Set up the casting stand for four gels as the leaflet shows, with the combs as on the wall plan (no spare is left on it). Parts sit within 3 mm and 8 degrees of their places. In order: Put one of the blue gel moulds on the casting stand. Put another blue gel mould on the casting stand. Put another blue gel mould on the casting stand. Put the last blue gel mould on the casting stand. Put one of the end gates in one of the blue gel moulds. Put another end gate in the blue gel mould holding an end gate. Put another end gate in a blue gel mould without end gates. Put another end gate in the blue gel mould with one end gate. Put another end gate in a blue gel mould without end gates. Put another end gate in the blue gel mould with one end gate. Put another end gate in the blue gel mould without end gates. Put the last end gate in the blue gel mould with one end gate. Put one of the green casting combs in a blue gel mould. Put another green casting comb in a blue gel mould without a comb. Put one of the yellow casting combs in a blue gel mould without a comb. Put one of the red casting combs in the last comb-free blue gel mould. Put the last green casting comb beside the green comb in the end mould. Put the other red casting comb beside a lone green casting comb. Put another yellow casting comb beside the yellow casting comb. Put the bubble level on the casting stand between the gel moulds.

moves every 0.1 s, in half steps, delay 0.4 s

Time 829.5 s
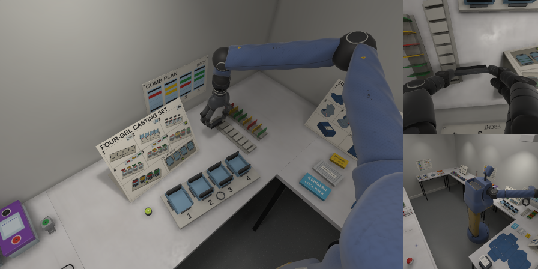C550 R528715452501600502413502450074t500455676i515545679m485557678e623593418

R457498382498502498500e444478502
R455498382498504498500e432468499
R453498382498504498500e432484501
R457498384498504498500e432498501
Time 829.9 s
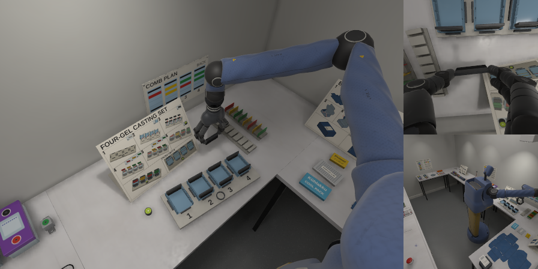C550 R519715423503600502412504453074t500455676i515545679m485557678e617592418

R457498386e430504501
R455498386498502500500e424506498
R455498386498504498500e416506495
R455498386500504498500e408506491
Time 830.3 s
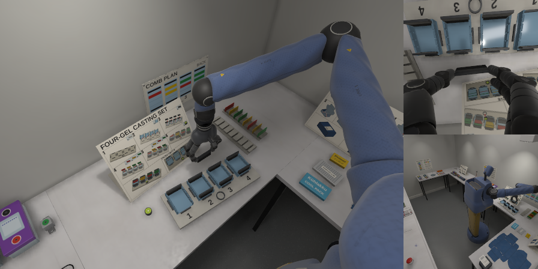C550 R509716398505600502411505456074t500455676i515545679m485557678e601587418

R457502388e409508487
R460508397498502500500e413506483
R470526425e423498480
R484542455e445502486
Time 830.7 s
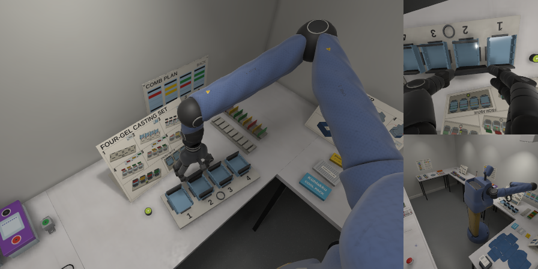C550 R499716373506600503410507458074t500455676i515545679m485557678e581587416

R494540479e472518494
R500530494
R502516500
R500502500500500500500
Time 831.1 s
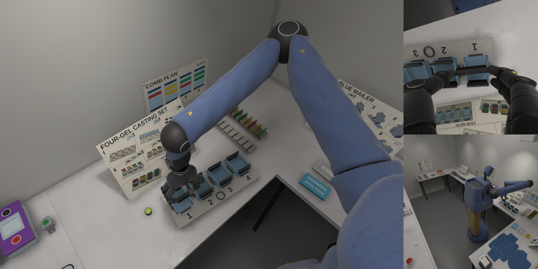C550 R493720357507600503409507459074t500455676i515546679m485557678e562586412

hold
hold
hold
R500502496
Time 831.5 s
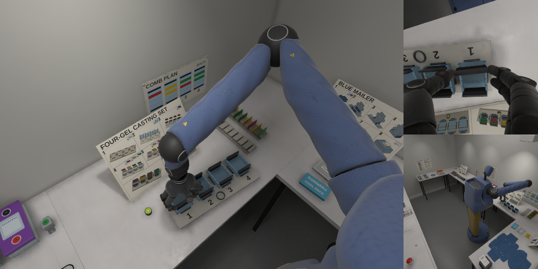C550 R493726356506600502409507459074t500455676i515546679m485557678e561589412

R500506494502500500500
R500506496
R500504496
R498504496
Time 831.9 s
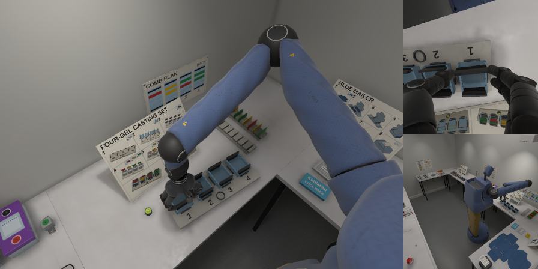C550 R492726356507600502409507459074t500455676i515546679m485557678e561590412

R496502496
R498502496500500502500
R500504498498500504500
R502506500496500506500
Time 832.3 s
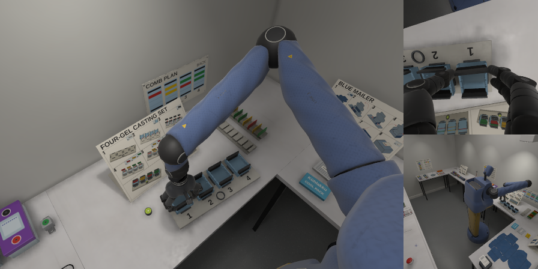C550 R493728355507600503409507459074t500455676i515546679m485557678e560591412

R502506500495500508500
R504508498495500508500
R502508498
R500508498498500504500
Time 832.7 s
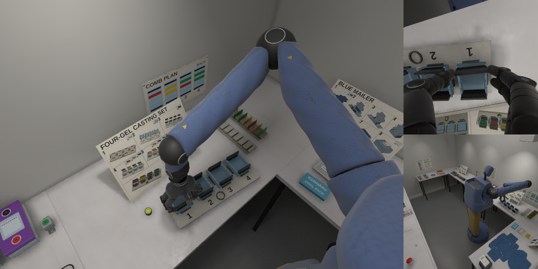C550 R492729355505600501409505459074t500455676i515546679m485557678e563593414

R500508498
R500508498
R500508496
R500506496
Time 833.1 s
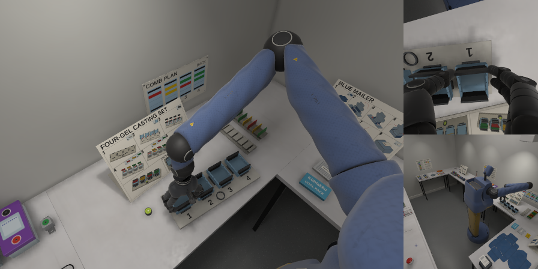C550 R493732356500600498409500458074t500455676i515546679m485557678e568596416

hold
hold
Rt500499501i500493500
Rt500499500i500497500
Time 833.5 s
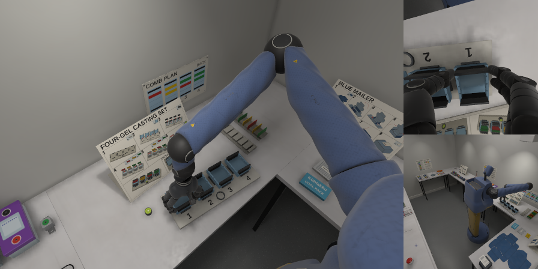C550 R493734356500600498409499459074t500455676i515546679m485557678e568598416

Ri500501500
Rt500500499i500502500m500502500
Rt500499500i500503500m500504500
Rt500497500i500504500m500505500
Rt500492500i500507499m500504500
Rm500501500
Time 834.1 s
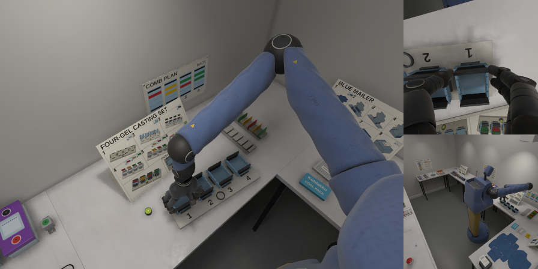C550 R493734356500600498409499459077t500452676i515547679m485557678e568598416

Rt500495500m500497500
Rm500495500
Rm500494500
R500482498m500495500
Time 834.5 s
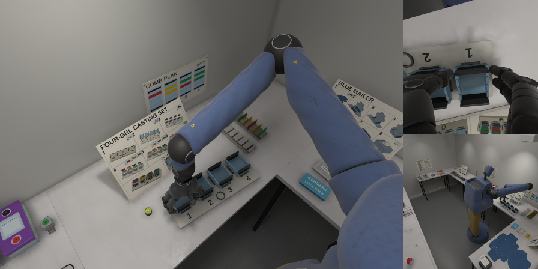C550 R493734356499600498409499459089t500446676i515553678m485562678e568598416

R500458498m500497500e506466494
R513438513
R532428533
R556446557500498498500
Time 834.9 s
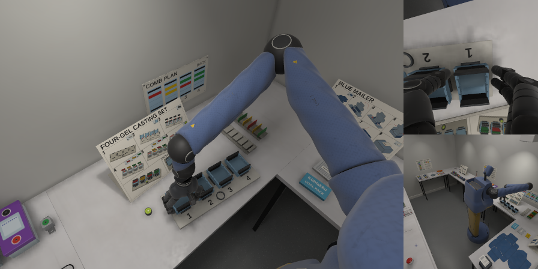C550 R493734356500600498409499459089t500444676i515555678m485557678e569597416

R572476576e610482511
R579494586500498498500e620494509
R579498586502496500500e622502506
R580498584e620504499
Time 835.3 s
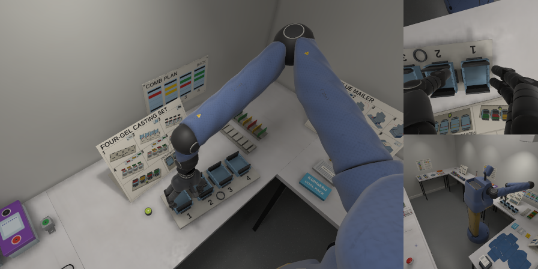C550 R500720363500600498409499458088t500444676i515555678m485555678e582587417

R580496584502498498500e615504495
R580496584502498498500e611508491
R582496585502498498500e607510486
R582500585502496498500e602510482
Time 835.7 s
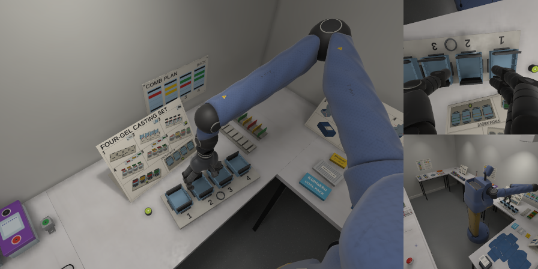C550 R516719381499600498410499456088t500444676i515555678m485555678e609586418

R580498584e596510479
R579496586502498498500e590508477
R579498586502498498500e584510477
R580498584502496498500e576514476
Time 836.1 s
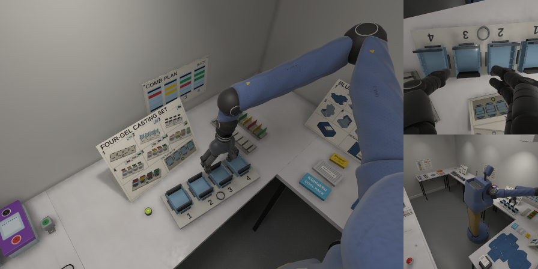C550 R534719400500600499411499454088t500444676i515555678m485555678e634587414

R582496585e570512475
R580496584502498498500e562514477
R577496586502498498500e558532480
R579498586502498498500e558542480
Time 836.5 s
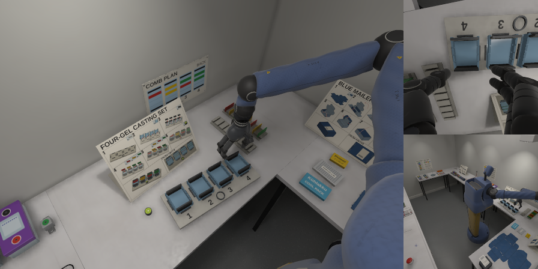C550 R553719420499600499412499452088t500444676i515555678m485555678e653589409

R582498585502498498500e546528482
R580500582502496498500e533514485
R574504580e523512490
R559518565e510512497
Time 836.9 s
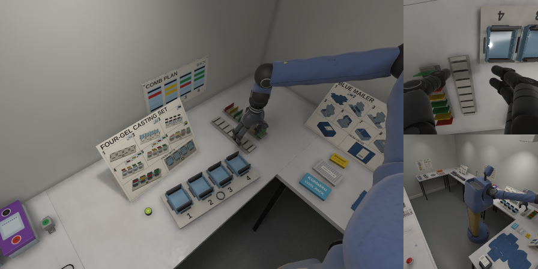C550 R571719440500600499413499450088t500444676i515555678m485555678e667595404

R543534545
R522536524
R506530506e502536504
R500518498
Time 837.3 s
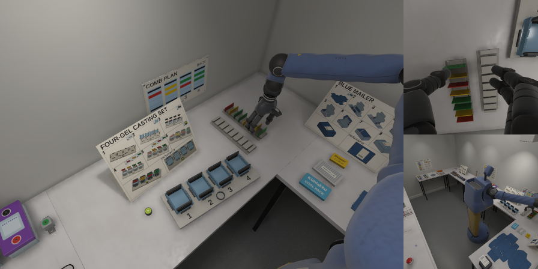C550 R588721459499600499414499448088t500444676i515555678m485555678e672598401

R500506496502498500500
hold
hold
R500508500t500498500i500501500m500501500
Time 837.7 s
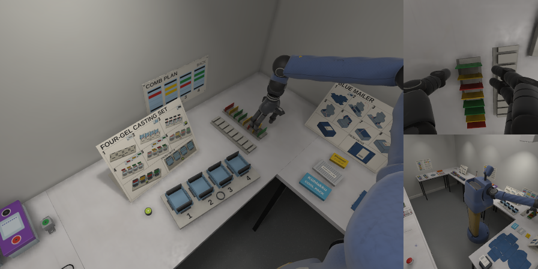C550 R593729464500600499414500449088t500444676i515555678m485555678e673603402

R502522504t500497500i500503500m500503500
R502530504500498500500
R502530500
R500524498
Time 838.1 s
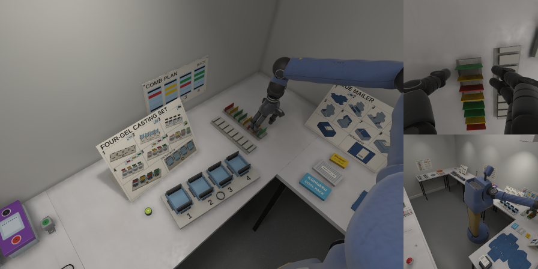C550 R593730464500600500415500448088t500444676i515555678m485555678e673604402

R500514498502500500500
R500506496e502514500
Re502514500
hold
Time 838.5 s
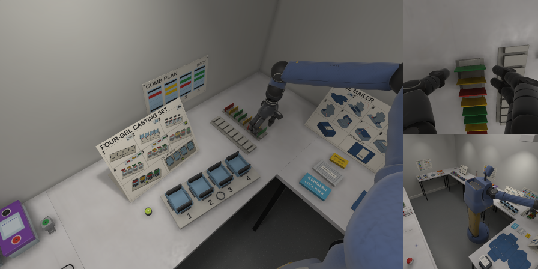C550 R593737465500600499415500447093t500442676i515557678m485557678e671606403

hold
Rt500512500i500489500
Ri500487500
Ri500488500
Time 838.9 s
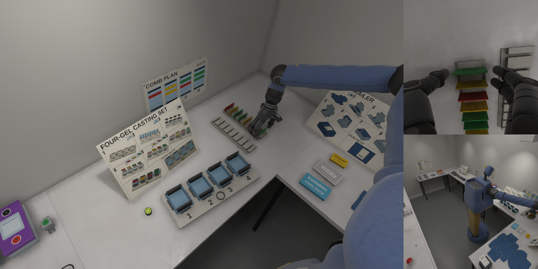C550 R594738465500600500415500447093t500442676i515557678m485557678e671608403

Ri500490500
Rt500503500i500490500
Rt500505500i500489499
Rt500508500i500488499
